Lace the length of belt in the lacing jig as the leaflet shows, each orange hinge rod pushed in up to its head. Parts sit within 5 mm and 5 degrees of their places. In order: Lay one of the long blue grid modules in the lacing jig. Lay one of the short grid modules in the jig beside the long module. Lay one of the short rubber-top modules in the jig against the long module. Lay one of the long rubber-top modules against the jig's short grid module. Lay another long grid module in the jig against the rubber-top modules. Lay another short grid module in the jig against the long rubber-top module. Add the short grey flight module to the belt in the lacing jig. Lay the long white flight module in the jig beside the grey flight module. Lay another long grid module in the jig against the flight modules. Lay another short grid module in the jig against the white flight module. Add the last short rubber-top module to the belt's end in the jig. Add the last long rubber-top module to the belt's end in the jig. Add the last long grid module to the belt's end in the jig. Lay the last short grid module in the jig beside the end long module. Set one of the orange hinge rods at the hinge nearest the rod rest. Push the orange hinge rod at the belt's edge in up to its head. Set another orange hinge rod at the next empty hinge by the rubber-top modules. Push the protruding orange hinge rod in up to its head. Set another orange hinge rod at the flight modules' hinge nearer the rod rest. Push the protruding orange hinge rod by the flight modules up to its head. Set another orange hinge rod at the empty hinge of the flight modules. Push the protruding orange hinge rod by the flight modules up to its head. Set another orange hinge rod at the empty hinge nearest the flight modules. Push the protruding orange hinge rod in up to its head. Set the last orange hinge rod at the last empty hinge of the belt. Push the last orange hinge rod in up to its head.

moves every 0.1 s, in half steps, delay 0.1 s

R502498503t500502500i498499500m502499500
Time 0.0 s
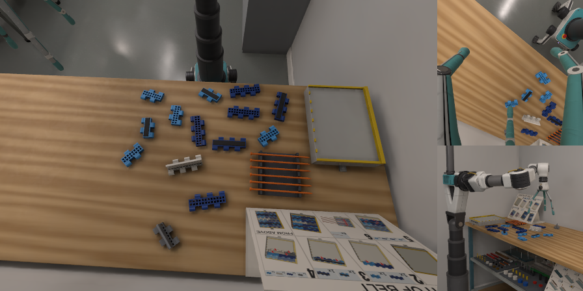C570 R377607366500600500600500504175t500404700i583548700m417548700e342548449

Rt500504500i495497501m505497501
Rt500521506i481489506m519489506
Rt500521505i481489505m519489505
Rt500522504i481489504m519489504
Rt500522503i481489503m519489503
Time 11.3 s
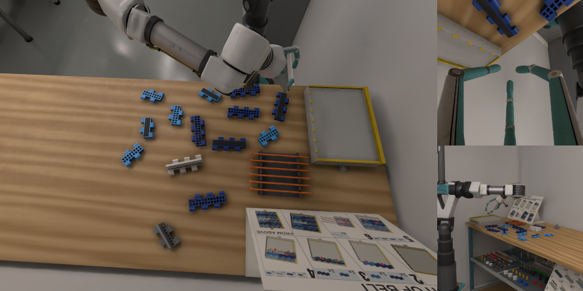C570 R553633360556573538477470593033t500471699i518510700m482510700e433574375

R432520501483502555500
R433514487477508552500
R437510476476512547500
R442504469475516543500
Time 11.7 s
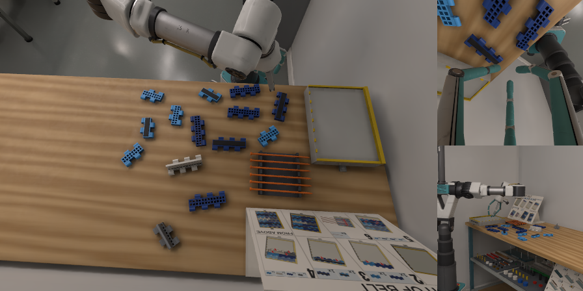C570 R539638359531591528487475596033t500471699i518510700m482510700e435575373

R447498466476518537500
R453494463475518533500
R458490467477518529500e505494496
R465488472480516523500e503494498
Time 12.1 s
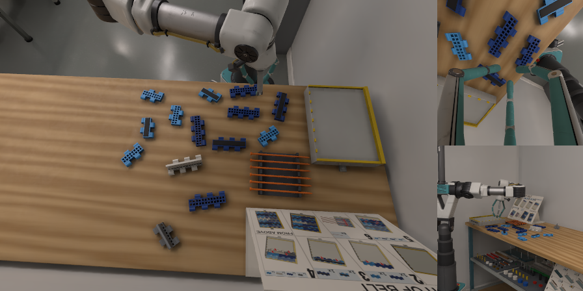C570 R528639352512599512502487599033t500471699i518510700m482510700e436576372

R472488474484514518500e499494498
R479490481486512514500e499498498
R486492486490508510500e498498501
R492494493
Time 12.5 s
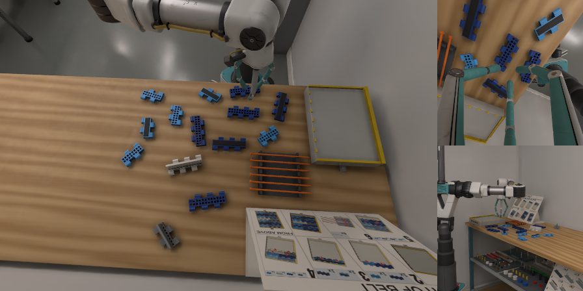C570 R523638346502600502511498599033t500471699i518510700m482510700e437575371

R496496498497502502500
R498496501
hold
hold
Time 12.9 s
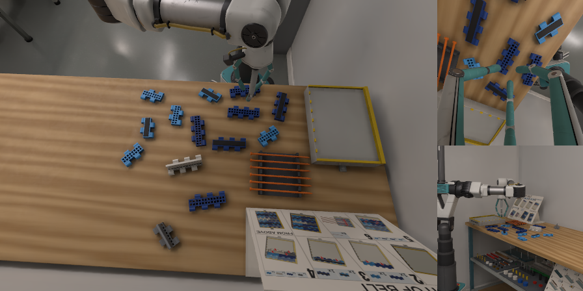C570 R522637345500600500513500599033t500471699i518510700m482510700e437575370

hold
R504520502
R508544501498500501500
R511572501
R513586500
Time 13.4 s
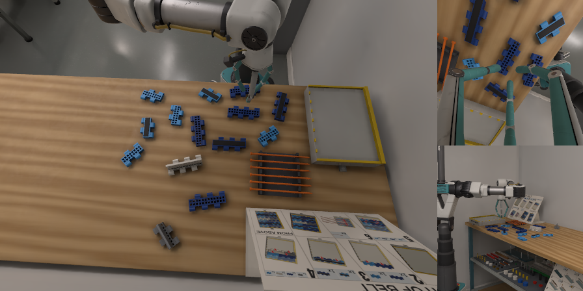C570 R522640345500600500513500599033t500471699i518510700m482510700e438576370

R508584501
R505570503
R502542503
hold
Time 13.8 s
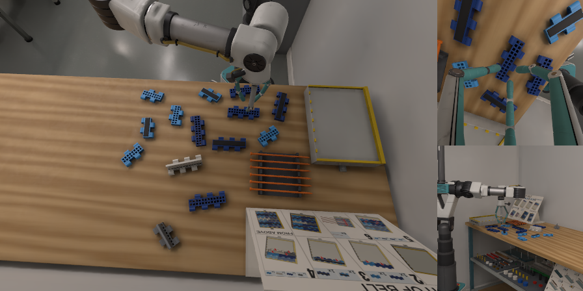C570 R523653345500600500513500599033t500471699i518510700m482510700e439579369

hold
hold
R501520502
R500542500
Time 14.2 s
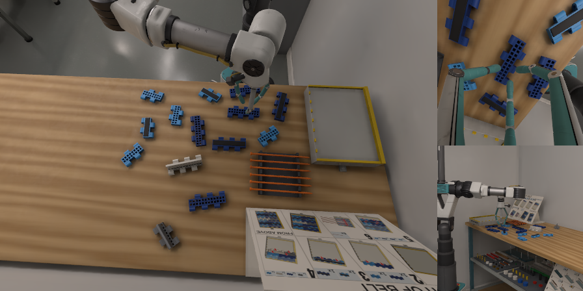C570 R524657345500600500513500599033t500471699i518510700m482510700e439579369

R498552501498500501500
R498546501
R500526503
hold
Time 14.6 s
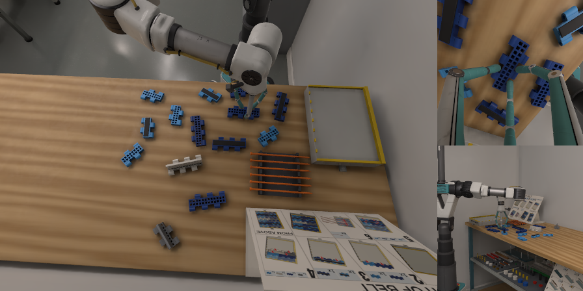C570 R523665345499600499513501599033t500471699i518510700m482510700e439581369

hold
hold
Rt500503500i497498500m503498500
Rt500505500i495497500m505497500
Rt500505500i495497500m505497500
